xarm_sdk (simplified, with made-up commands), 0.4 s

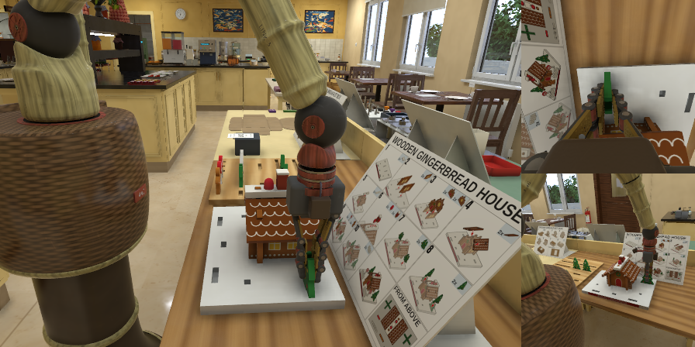R 620 -183 58, 0 0 -100, -98 -20 0, 11. Base. Camera 594 -718 445, -12 93 -35, 99 13 1
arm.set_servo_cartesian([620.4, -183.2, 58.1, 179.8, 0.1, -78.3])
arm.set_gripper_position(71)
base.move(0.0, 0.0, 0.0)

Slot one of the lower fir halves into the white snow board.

arm.set_servo_cartesian([620.3, -183.7, 56.5, 179.7, 0.2, -78.8])
arm.set_gripper_position(175)
base.move(0.0, 0.1, 0.0)
